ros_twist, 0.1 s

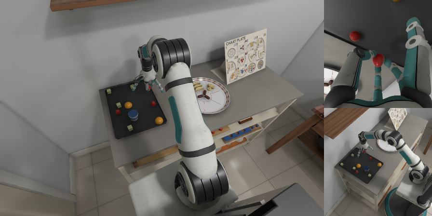R 701 -77 931, 1 0 -100, 87 -50 0, 26, tips 0 -20 146, 95 -31 143, 13 18 147, -12 17 146, -94 -30 144. Base. Camera 11 154 1639, 55 -26 -79, -43 -90 0

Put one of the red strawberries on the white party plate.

twist: {linear: {x: -0.114, y: -0.206, z: 0.000}, angular: {x: 0.00, y: 0.00, z: 0.00}}
gripper: {position: 0.011}
thumb: {thumb_x: 0.000, thumb_y: 0.000, thumb_z: 0.000}
index: {index_x: 0.000, index_y: 0.000, index_z: 0.000}
middle: {middle_x: 0.000, middle_y: 0.000, middle_z: 0.000}
ring: {ring_x: 0.000, ring_y: 0.000, ring_z: 0.000}
little: {little_x: 0.000, little_y: 0.000, little_z: 0.000}
cmd_vel: {linear: {x: 0.000, y: 0.000}, angular: {z: 0.00}}
